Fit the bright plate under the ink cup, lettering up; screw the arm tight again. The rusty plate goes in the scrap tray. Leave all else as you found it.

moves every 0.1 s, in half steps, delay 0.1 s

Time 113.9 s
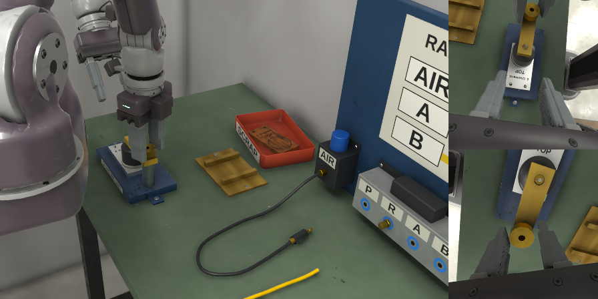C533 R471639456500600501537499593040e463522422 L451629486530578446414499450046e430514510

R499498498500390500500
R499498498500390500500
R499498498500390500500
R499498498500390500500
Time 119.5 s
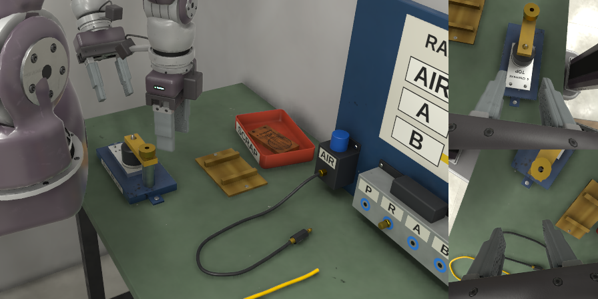C533 R484622441501600501532499595052e470505408 L451629486530578446414499450046e430514510

hold
hold
hold
hold
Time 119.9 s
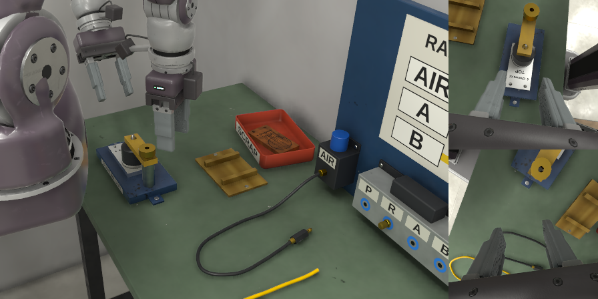C533 R484622441501600501532499595052e470505408 L451629486530578446414499450046e430514510

done
